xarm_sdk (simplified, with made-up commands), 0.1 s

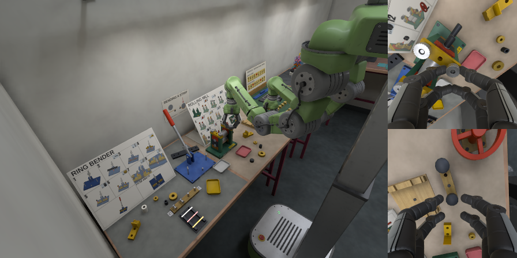R 411 -271 95, 0 1 -100, -96 27 0, 30, tips 18 -23 146, 18 23 146, -18 22 146, -18 -22 147. L 491 50 163, -10 13 -99, -81 -59 0, 17, tips 18 17 146, 18 -16 146, -18 -5 141, -18 5 140. Base. Camera -63 849 841, 61 -55 -58, -71 -71 -7
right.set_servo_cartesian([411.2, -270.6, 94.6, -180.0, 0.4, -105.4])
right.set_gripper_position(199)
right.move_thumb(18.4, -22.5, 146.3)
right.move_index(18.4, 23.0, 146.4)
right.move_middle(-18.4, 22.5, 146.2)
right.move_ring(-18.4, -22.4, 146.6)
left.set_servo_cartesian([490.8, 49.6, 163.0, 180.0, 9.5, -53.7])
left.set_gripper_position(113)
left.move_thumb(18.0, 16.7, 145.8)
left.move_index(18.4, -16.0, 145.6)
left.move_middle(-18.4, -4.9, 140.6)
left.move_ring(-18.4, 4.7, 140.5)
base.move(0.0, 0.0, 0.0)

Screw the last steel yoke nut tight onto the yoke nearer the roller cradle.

right.set_servo_cartesian([411.1, -270.4, 94.7, -180.0, 0.4, -105.4])
right.set_gripper_position(197)
right.move_thumb(18.4, -22.4, 146.2)
right.move_index(18.4, 22.5, 145.7)
right.move_middle(-18.4, 22.1, 146.3)
right.move_ring(-18.4, -21.9, 146.2)
left.set_servo_cartesian([494.4, 51.6, 164.2, 180.2, 9.3, -66.4])
left.set_gripper_position(12)
left.move_thumb(18.0, -18.1, 125.9)
left.move_index(18.4, 29.8, 113.8)
left.move_middle(-18.4, 27.8, 117.8)
left.move_ring(-18.4, -27.3, 118.1)
